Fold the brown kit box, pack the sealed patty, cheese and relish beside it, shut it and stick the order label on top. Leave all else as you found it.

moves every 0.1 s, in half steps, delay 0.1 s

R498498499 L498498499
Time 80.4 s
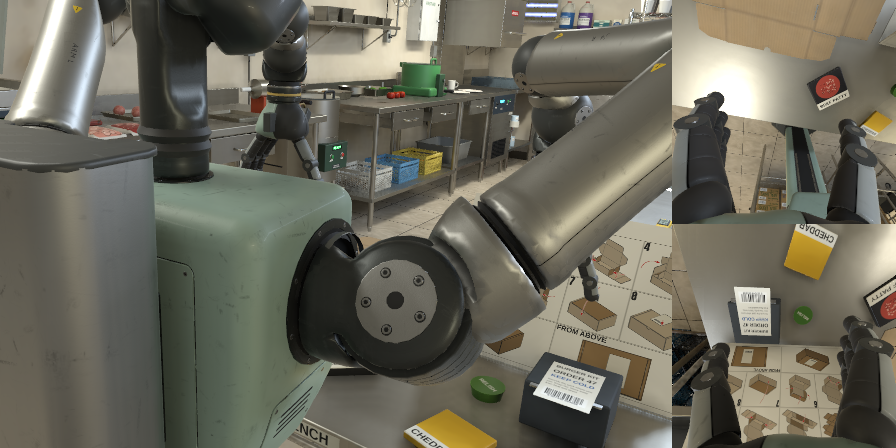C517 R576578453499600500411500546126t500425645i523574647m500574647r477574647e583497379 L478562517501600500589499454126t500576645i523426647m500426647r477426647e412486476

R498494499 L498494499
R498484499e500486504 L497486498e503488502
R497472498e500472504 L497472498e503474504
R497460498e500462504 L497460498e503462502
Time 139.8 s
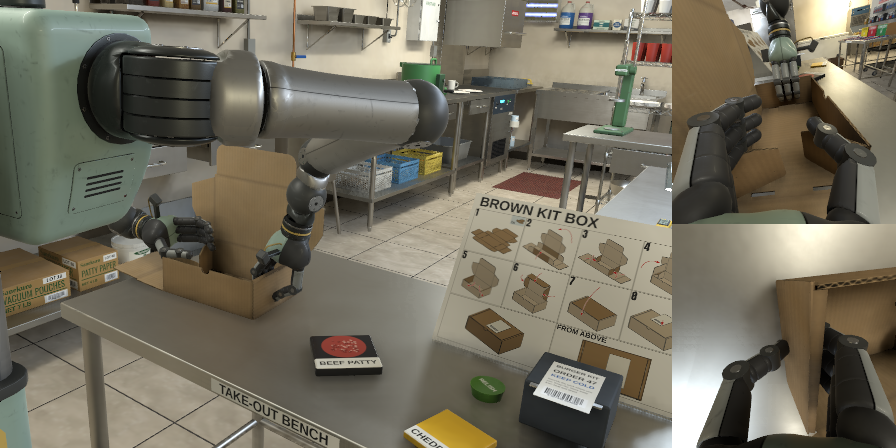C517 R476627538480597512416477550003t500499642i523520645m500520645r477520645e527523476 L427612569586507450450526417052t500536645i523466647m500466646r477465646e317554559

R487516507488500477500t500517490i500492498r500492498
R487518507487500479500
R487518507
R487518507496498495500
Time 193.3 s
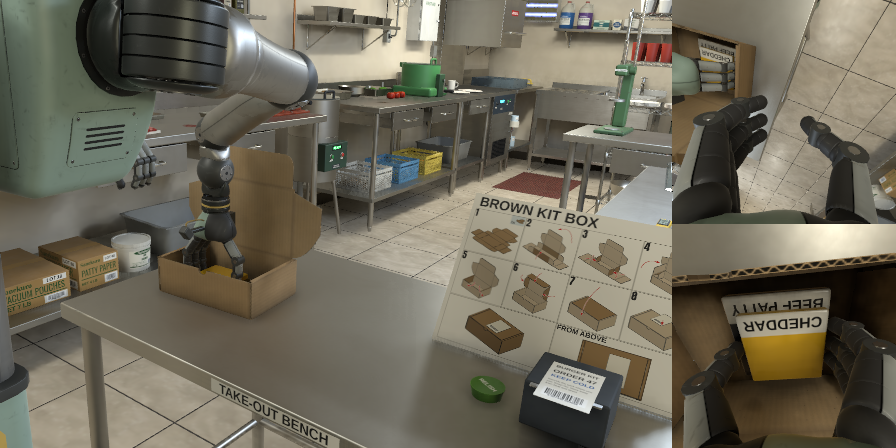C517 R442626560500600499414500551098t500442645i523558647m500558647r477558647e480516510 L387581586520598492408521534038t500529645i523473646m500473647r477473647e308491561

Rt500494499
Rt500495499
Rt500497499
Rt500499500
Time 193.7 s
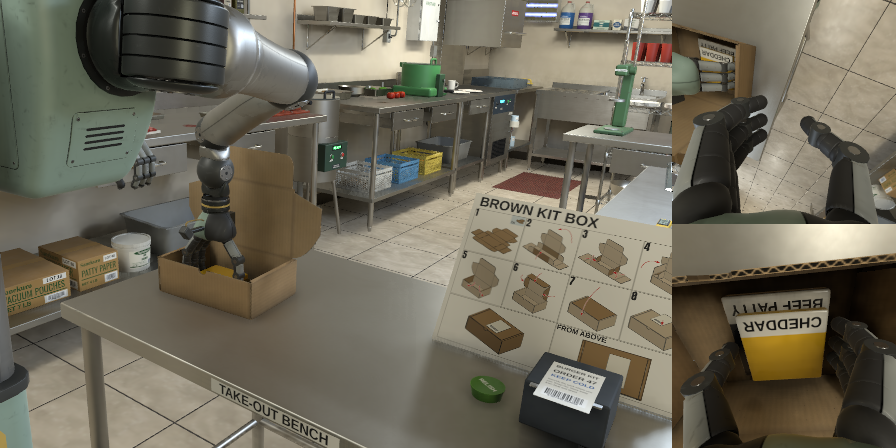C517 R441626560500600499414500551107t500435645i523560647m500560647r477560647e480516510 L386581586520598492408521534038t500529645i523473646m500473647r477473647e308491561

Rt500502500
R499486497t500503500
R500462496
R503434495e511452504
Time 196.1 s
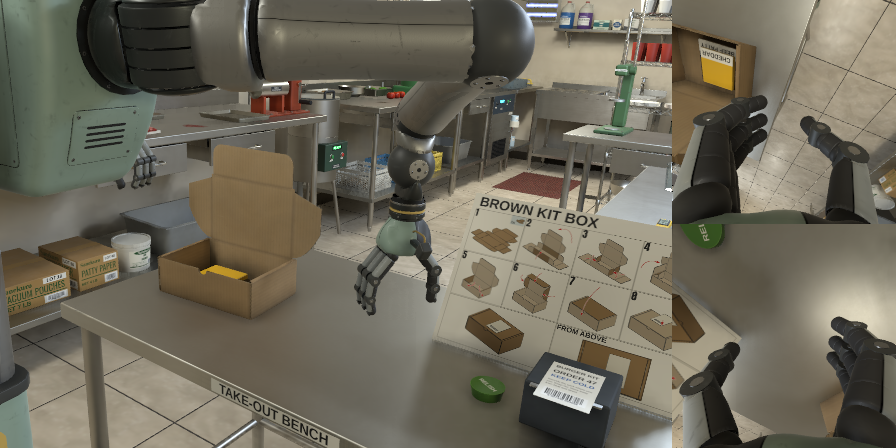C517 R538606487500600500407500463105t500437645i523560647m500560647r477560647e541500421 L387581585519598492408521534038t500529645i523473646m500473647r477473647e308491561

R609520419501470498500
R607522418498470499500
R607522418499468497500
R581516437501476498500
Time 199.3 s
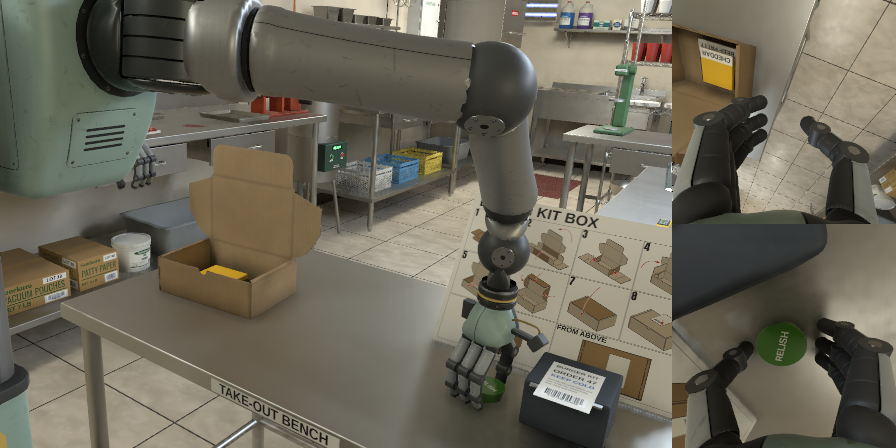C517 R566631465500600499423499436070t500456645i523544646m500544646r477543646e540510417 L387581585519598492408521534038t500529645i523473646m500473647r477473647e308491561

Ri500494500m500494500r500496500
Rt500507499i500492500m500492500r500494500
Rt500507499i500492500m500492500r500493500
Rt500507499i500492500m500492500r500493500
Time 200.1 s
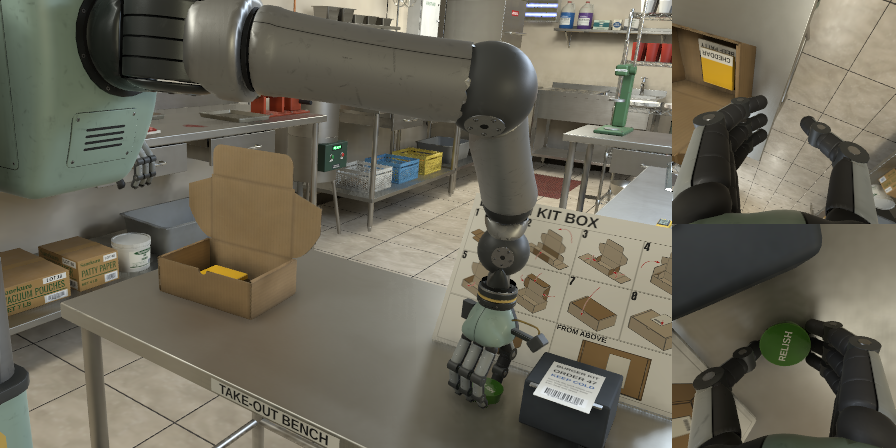C517 R566631465500600499423499436049t500467644i523531646m500534646r477532646e540510416 L387581585520598492408521534038t500529645i523473646m500473647r477473647e308491561

R500500500500500500500t500506499m500490499
Rt500507499r500496500
Ri500497500m500489499r500497500
Ri500496500
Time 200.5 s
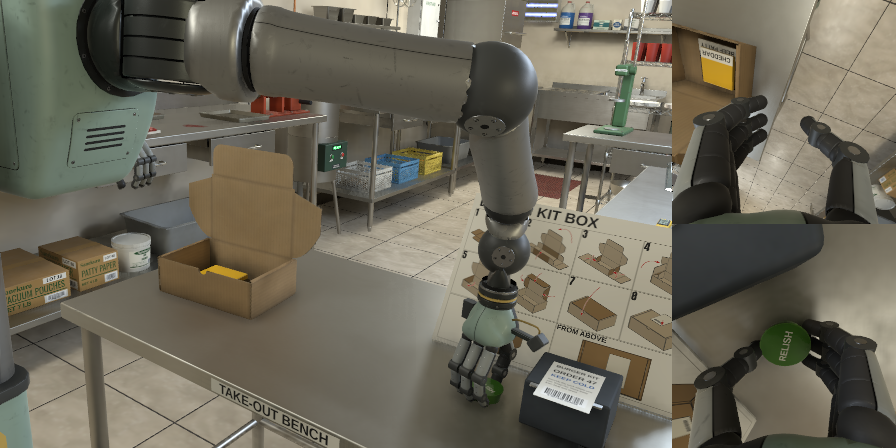C517 R566631465499600499423499436048t500468644i523529647m500533647r477526646e541510417 L387581585519598492408521534038t500529645i523473646m500473647r477473647e308491561

Rt500507499
Rr500499500
R501484498
R501460498
R501428498501500498500
R498402499
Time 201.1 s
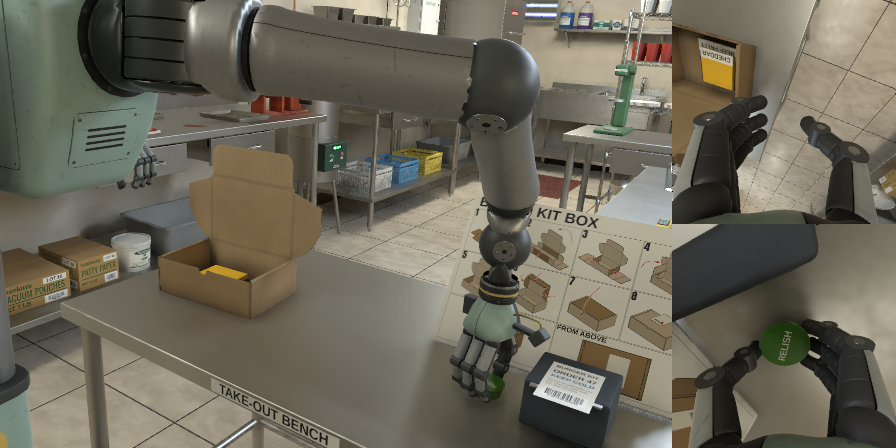C517 R566625465499600499423499436047t500468645i523528647m500533647r477525646e540507412 L387581585519598492408521534038t500529645i523473646m500473647r477473647e308491561

R487402507501498498500
R473414519
R449440538500496500500
R424468559498494499500
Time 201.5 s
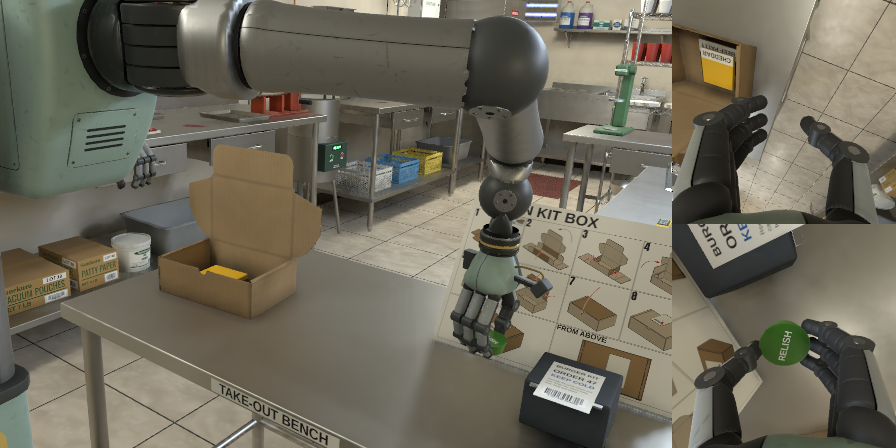C517 R563606468501600500424501435047t500468645i523528647m500533647r477525646e539503407 L387580585519598493408521534038t500529645i523473646m500473647r477473647e308491561

R406486571498494499500e512490557 Le503500502
R398494576499494502500e510490572
R394498581501492503500e509494583
R390500579500492500500e505500594
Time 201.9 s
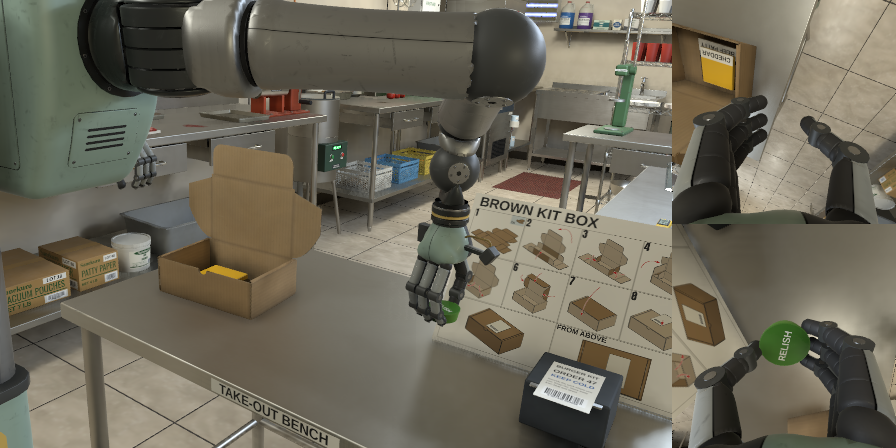C517 R543603484501600500427500432047t500468645i523528647m500533647r477525646e541501421 L387581585519598492408521534038t500529645i523473646m500473647r477473647e308491561

R392498580500492500500e501498601
R393498578501492503500e495498605
R395498579501492503500
R392498580500492500500
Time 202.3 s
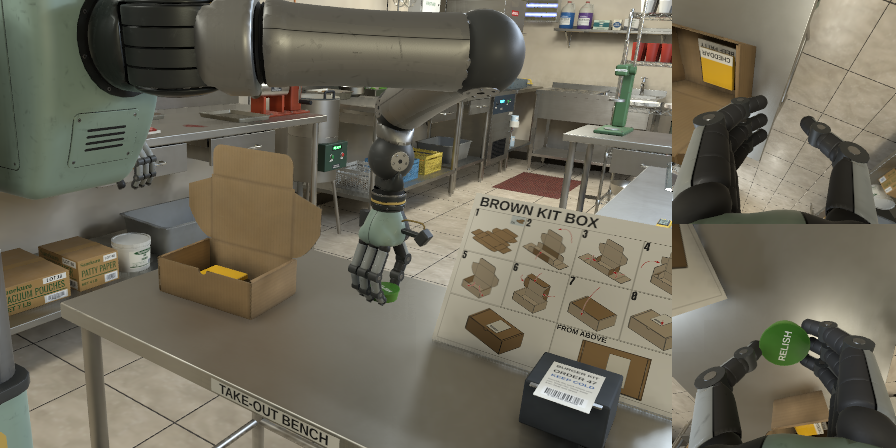C517 R520603502501600500431500427047t500468645i523528647m500533647r477525646e540501443 L387581585519598492408521534038t500529645i523473646m500473647r477473647e308491561

R393500578500494500500
R393498578502494501500e461504616
R396498577502492501500e451502613
R396496577502492501500e442508612
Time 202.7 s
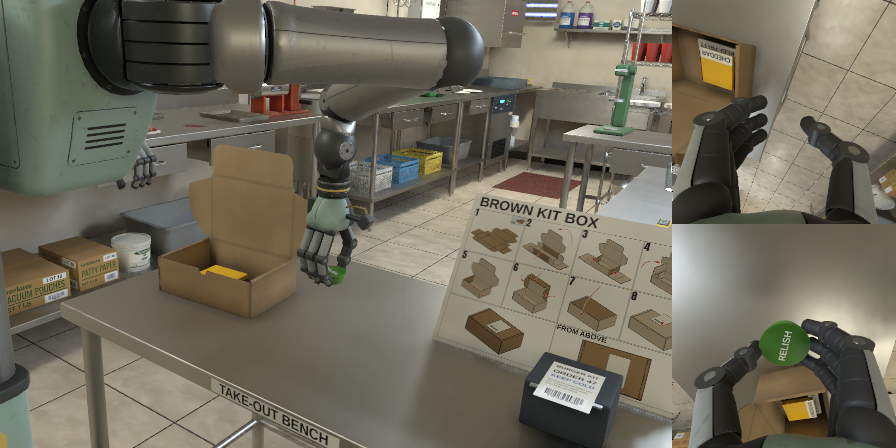C517 R497603520501600500435500424047t500468645i523528647m500533647r477525646e532502468 L387581586519598492408521534038t500529645i523473646m500473647r477473647e308491561

R393498578500492500500e429508607
R396498577500492500500e420500602
R395498579502492501500e411486599 Le505504503
R399498575502492501500e409490587
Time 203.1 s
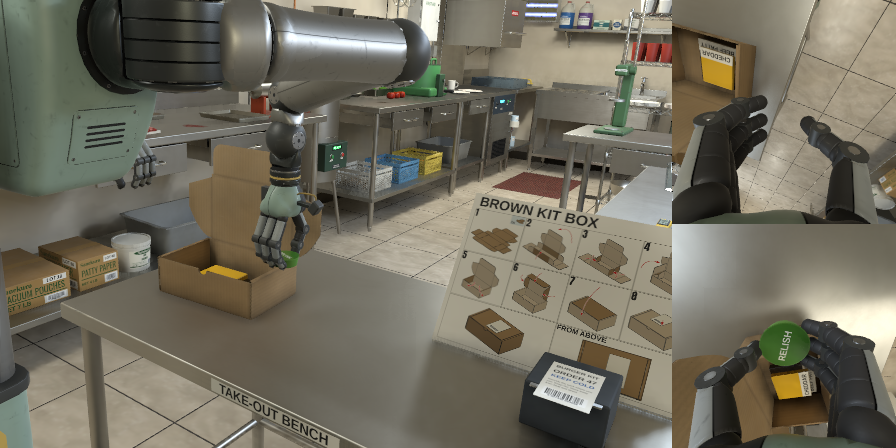C517 R474603538501600499440500420047t500468645i523528647m500533647r477525646e514502491 L387581586519598492408521534038t500529645i523473646m500473647r477473647e308491561

R430496553e434498557
R471498518
hold
R506498494
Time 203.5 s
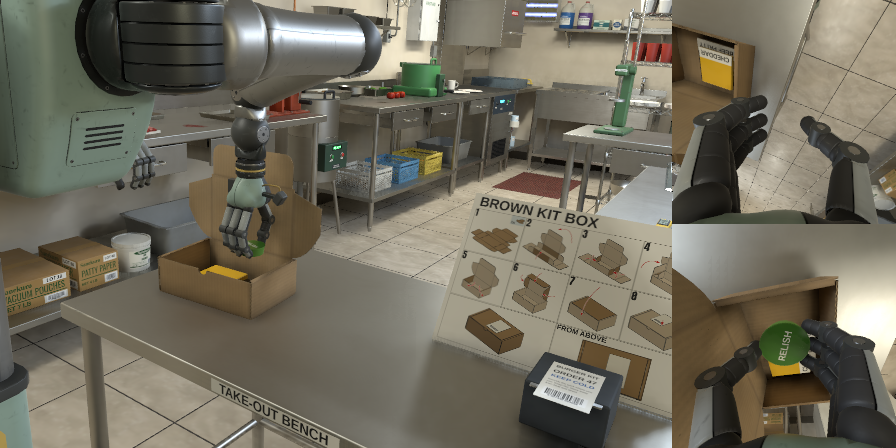C517 R462603548501600500442500419047t500468645i523528647m500533647r477525646e506501498 L386581586520598492408521534038t500529645i523473646m500473647r477473647e308491561

hold
hold
hold
hold
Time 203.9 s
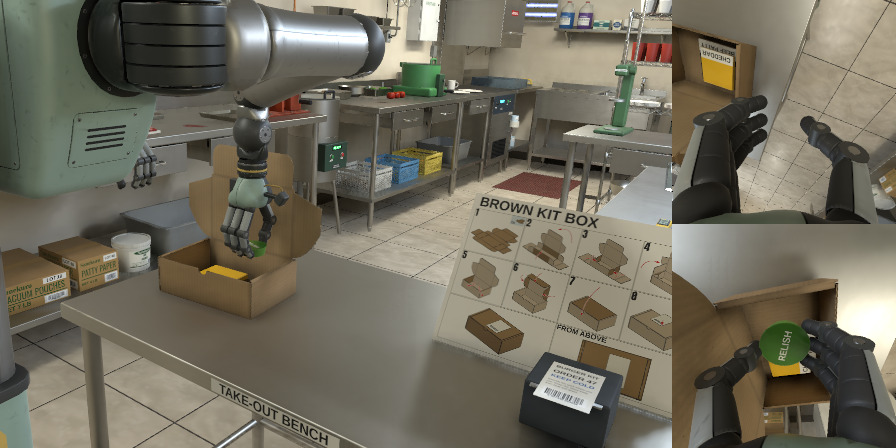C517 R462603547501600500442500418047t500468645i523528647m500533647r477525646e506502498 L387581585520598492408521534038t500529645i523473646m500473647r477473647e308491561

R503500495
hold
hold
hold
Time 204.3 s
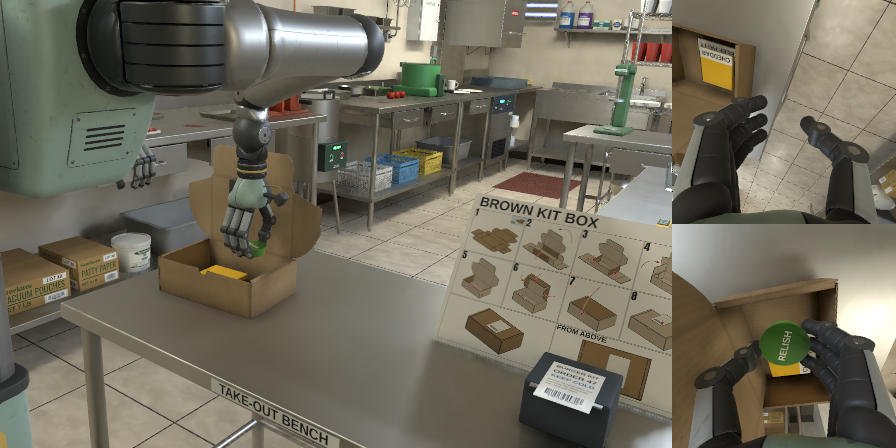C517 R462603547501600500442500418047t500468645i523528647m500533647r477525646e506502498 L387581585520598492408521534038t500529645i523473646m500473647r477473647e308491561

R496526500
R492558502
R495576502
R497576501
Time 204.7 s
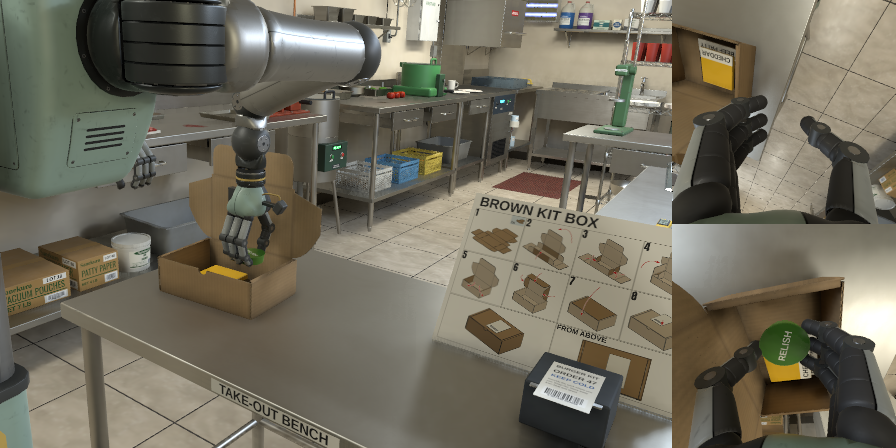C517 R461612548501600500442500418047t500468645i523528647m500533647r477525646e503508500 L386581585520598492408521534038t500529645i523473646m500473647r477473647e308491561

R501576498
R499570497
R501550498
R501534498i500495499
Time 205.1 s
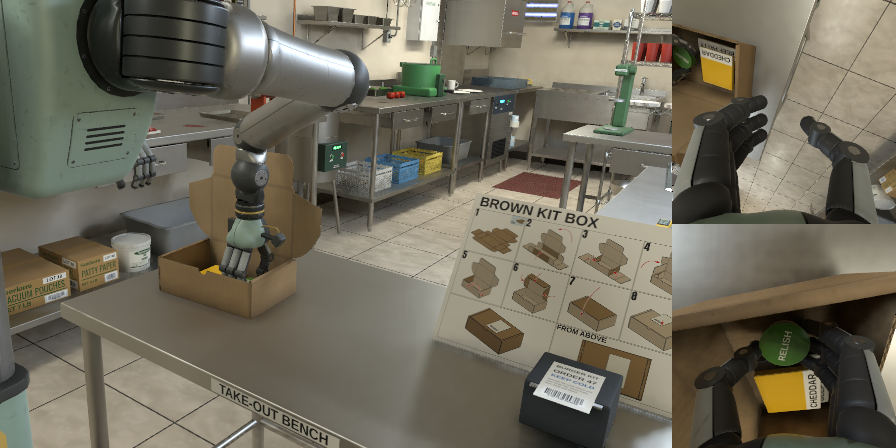C517 R461626548500600499443500418047t500468645i523528647m500533647r477524644e501517500 L387581585520598493408521534038t500529645i523473646m500473647r477473647e308491561

R503532499
R503528502
hold
hold
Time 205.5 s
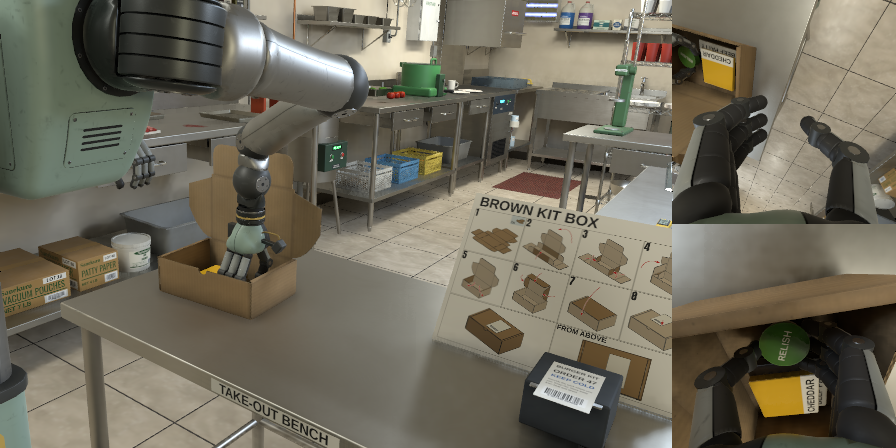C517 R461628547498600500443498418047t500467645i523528647m500533647r477523640e501518500 L386581585520598493408521534038t500529645i523473646m500473647r477473647e308491561

R503510502
R504498500
R509498496
R513502489
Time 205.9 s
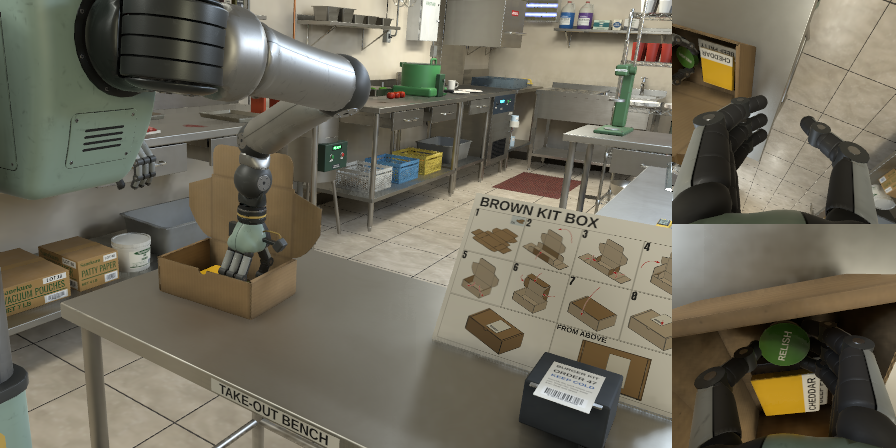C517 R461627548498600500443499418047t500467645i523528647m500533647r477525644e502517500 L386581586520598492408521534038t500529645i523473646m500473647r477473647e308492561

R514510487
R509516491
R502512497
R499512497
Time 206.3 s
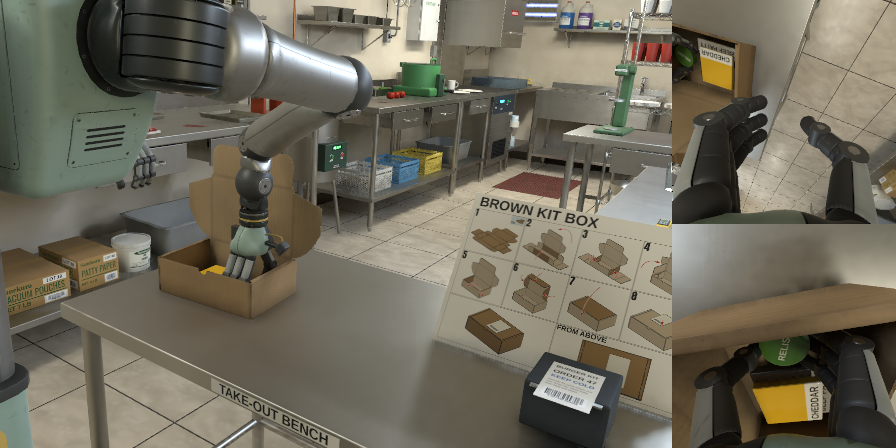C517 R463629547500600500442500418047t500467645i523528647m500533647r477525646e502518499 L387581586520598492408521534038t500529645i523473646m500473647r477473647e308491561

hold
hold
R501504498
hold
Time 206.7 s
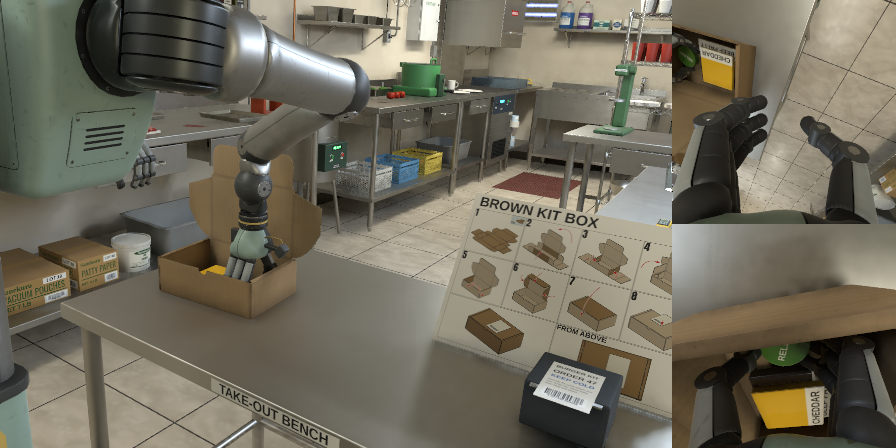C517 R463630547501600500442500418047t500467645i523528647m500532647r477525646e501519499 L386581585520598492408521534038t500529645i523473646m500473647r477473647e308491561

Rt500506499i500497499m500493499 L506496497500504500500t500501500i500499501m500499500r500499500
Rt500502500i500499500m500498500 L528488495504530497500t500505500i500495501m500495500r500495500
R501500498t500499500i500501500m500501500 L553480495507558495500t500508500i500492500m500492500r500492500
Rr500501500 L566476493507570495500t500511500i500490500m500489500r500489500e562474528
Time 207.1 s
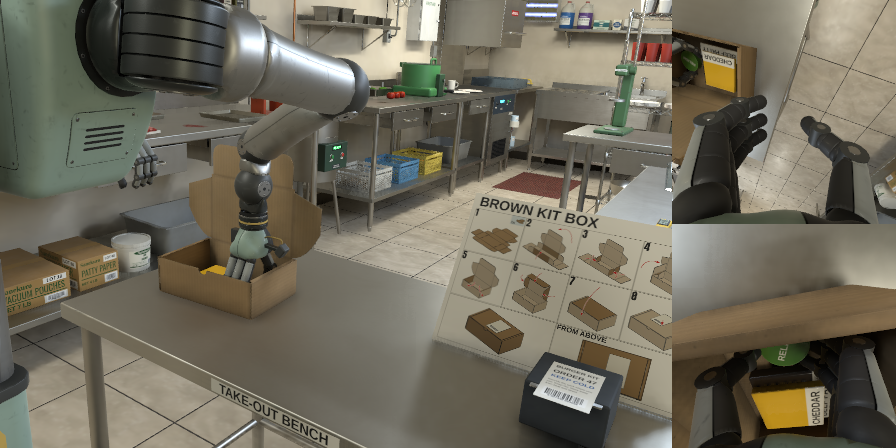C517 R463630547501600499442500418048t500467645i523528647m500533647r477525646e501519499 L390579585520598491415522548042t500531645i523470647m500471647r477471647e313490563

R500498496t500499500i500501500m500501500r500502500 L567474494506570494500t500511500i500490500m500490500r500490500e571468525
R500476496t500499500i500501500m500501500 L565474497506566494500i500493500
R500448496t500497500i500504500m500503500r500504500e508464502 L560474503506564494500
R498416499t500493500i500509500m500507500r500509500 L556474515506556494500
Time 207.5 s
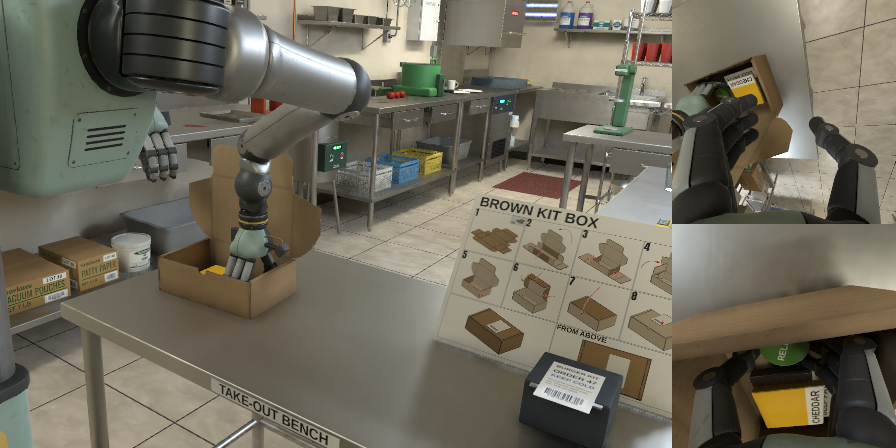C517 R463627547501600500442500418051t500465645i523529647m500534647r477527646e503515499 L405574585518597486451521584063t500541645i523460647m500460647r477460647e327483568

R497394496t500490500i500512500m500509500r500514500 L552476526506548494500
R507388483499506502500i500510500r500512500 L547478540505540496500
R519392469499516506500t500495500m500504500r500508500e546436466 L540478547504530497500
R538396452498528512500t500499500m500501500e564424442 L526486531503518499500
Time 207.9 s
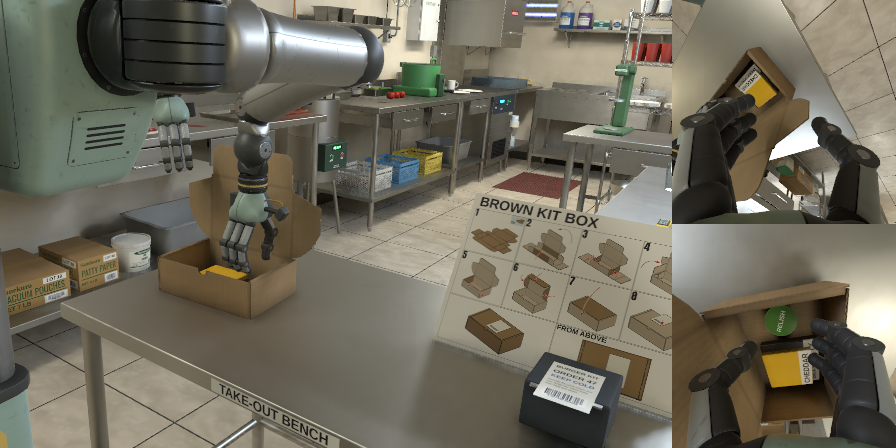C517 R464605545500600500439500420068t500457645i523540647m500542647r477540646e510501495 L415569593516597483483520597065t500542645i523459647m500460647r477460647e342479570

R554402441497538517500e577438419 L510494508
R569404458497542517500e575454411
R578406491497542517500e553462424
R579420523498538515500e531470448
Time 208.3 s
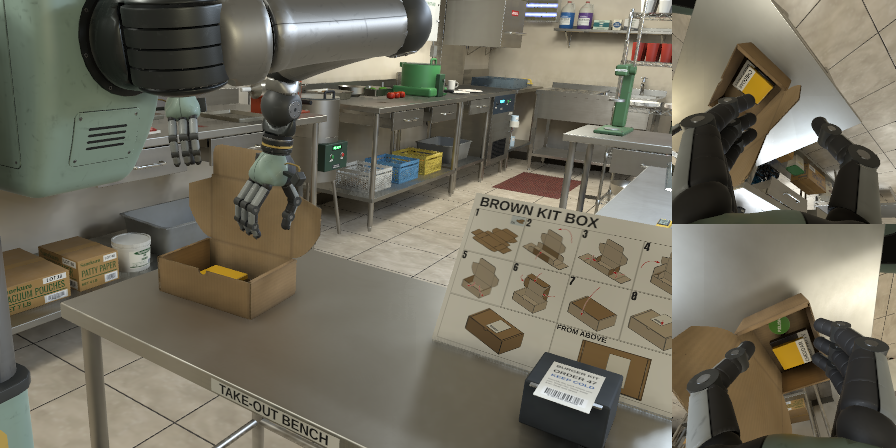C517 R476583536488599502420492440069t500456645i523542647m500543647r477541646e525489477 L418568595515597483488519598065t500542645i523459647m500460647r477460647e344479570

R572436547499532513500e508466477
R562454562499524511500e485466510
R548468566499518506500
R525482541501510503500
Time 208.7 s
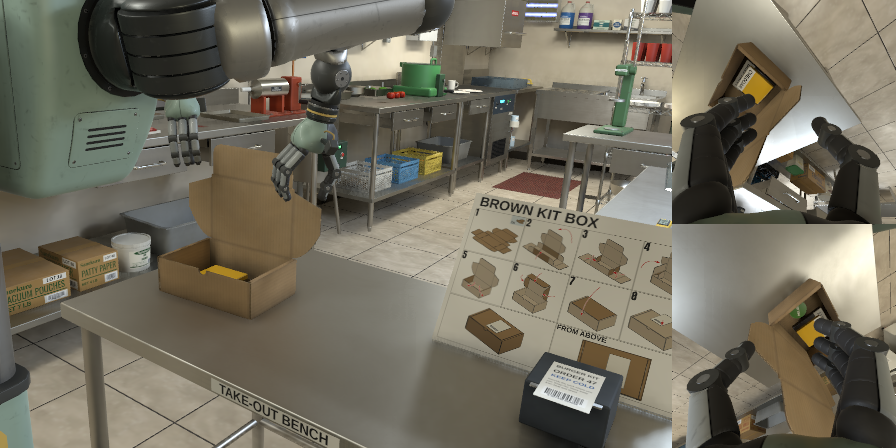C517 R491571547479598504410483459069t500456645i523542647m500543647r477541646e524482476 L418568595515597483488519597065t500542645i523459647m500460647r477460647e344479570

R506494510
R499498497
R500498496500500500500
hold
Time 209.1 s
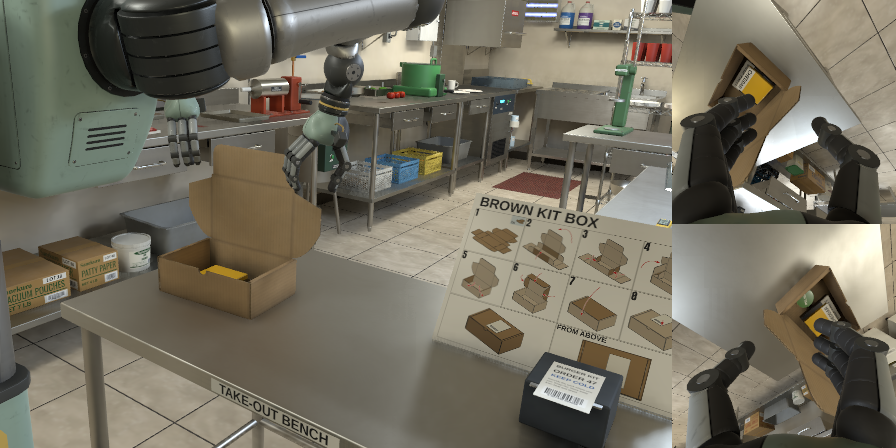C517 R493569551479598505409482462069t500456645i523542647m500543647r477541646e524482477 L418568595515597483488519597065t500542645i523459647m500460647r477460647e343479570

hold
hold
hold
hold
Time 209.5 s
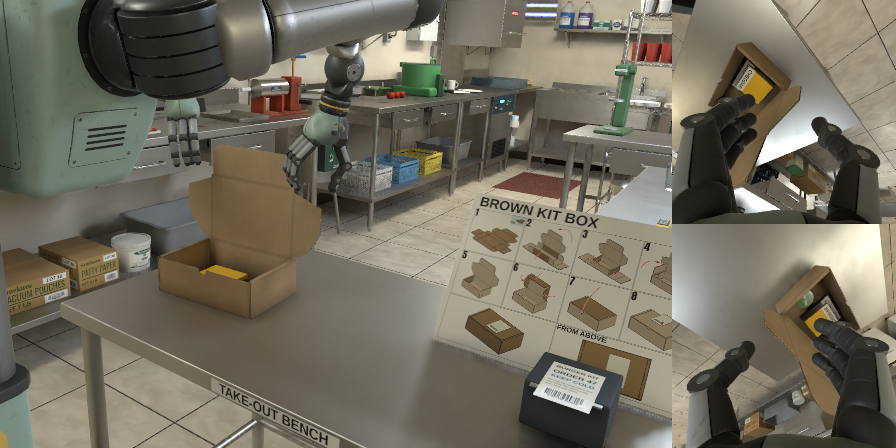C517 R493569551479598505409482462069t500456645i523542647m500543647r477541646e524482477 L418568596515597483488519597065t500542645i523459647m500460647r477460647e344479570

L497498496
hold
hold
L499500497
hold
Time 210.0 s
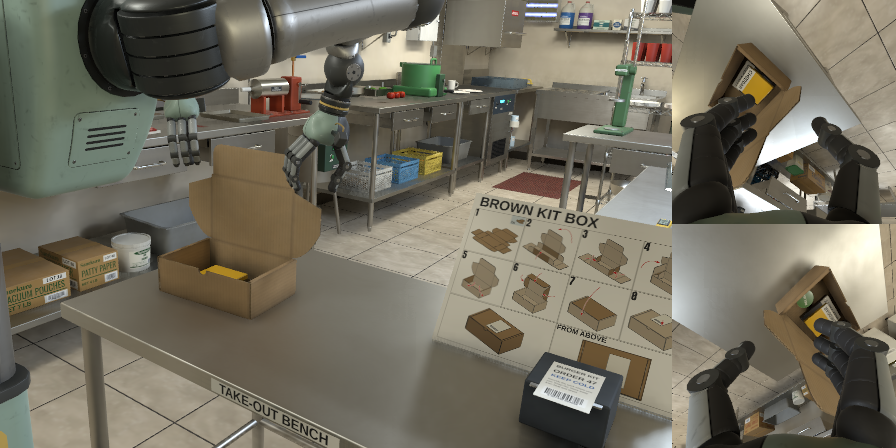C517 R493569551479598505409482462069t500456645i523542647m500543647r477541646e524482477 L417568595515597483488519597065t500542645i523459647m500460647r477460647e343479570

R495510502t500503500i500497500m500497500r500496500 L506508494t500497500i500503500m500503500r500503500
R486528508t500507500i500493500m500493500r500493500 L518524487t500493500i500507500m500507500r500507500
R484540512t500510500i500490500m500490500r500490500 L525536484500498500500t500490500i500510500m500510500r500510500
R486542513t500512500i500488500m500488500r500489500 L525540484t500488500i500512500m500511500r500511500
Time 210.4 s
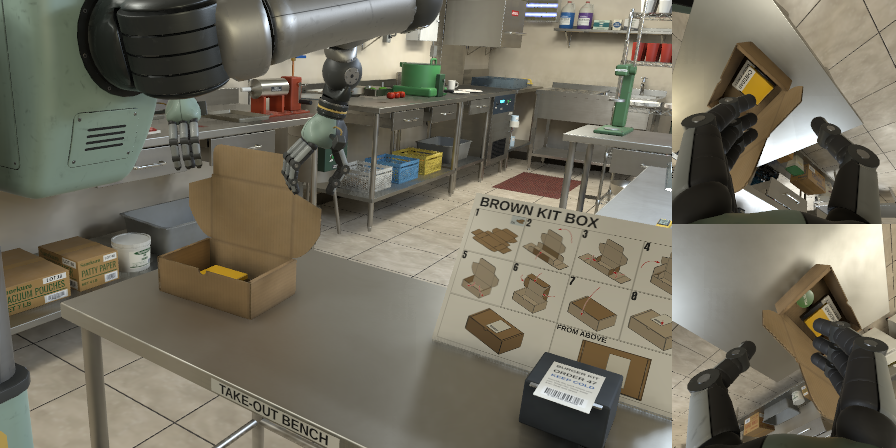C517 R491573552479598505409482462062t500459645i523538647m500539647r477537646e522485480 L420572594515597483488519597058t500539645i523463647m500463647r477463647e346481571

R488540509t500501500i500499500m500499500r500499500 L520540488t500493499i500503499m500504499r500504499
R492536502t500505499i500497500m500498500r500498500 L511536492t500499500i500501500m500501500r500502500
R497534498t500502500i500498500m500498500r500498500 L503532495501498498500t500498500i500502500m500502500r500503500
R497532496502502501500t500505500i500495500m500495500r500495500 L500532496t500496500i500503500m500503500r500503500
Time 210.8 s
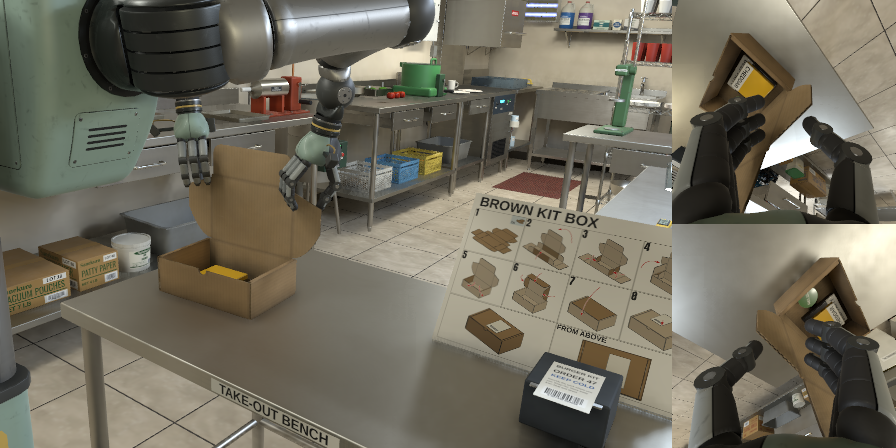C517 R489582554479598505409482462049t500466645i523532647m500533647r477532646e521490482 L423581592515597483487519597044t500532645i523469647m500470647r477470647e348486572

R497526496503514504500t500505500m500495500 L499526493499488497500t500487497i500507499m500507499r500507499e501516503
R496514495503530506500t500503500i500498500m500498500r500499500 L500518491498472495500t500498500i500502500m500502500r500501500
R491504491505546507500t500506499i500496499m500497499r500497500 L500506488498458492500
R487498486506554510500t500501500i500499500m500499500r500500501 L496498482494446490500
